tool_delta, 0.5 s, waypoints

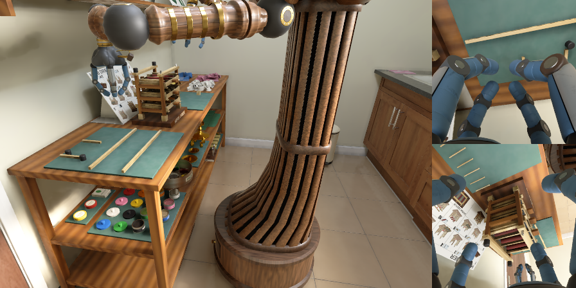R -171 124 1630, -14 97 -22, 18 -19 -97, 140, tips 0 -80 179, 79 0 179, 0 79 179, -79 0 179. L -427 271 1048, 0 100 0, 41 0 -91, 29, tips 0 24 178, 24 0 179, 0 -25 179, -25 0 179. Base. Camera 1302, 0 44 90, 100 0 0

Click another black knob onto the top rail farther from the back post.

R500500500500500500501t500500500i500500500m500500500r500500500 L387631596499500518500t500500500i500500500m500501500r500500500 B500500500
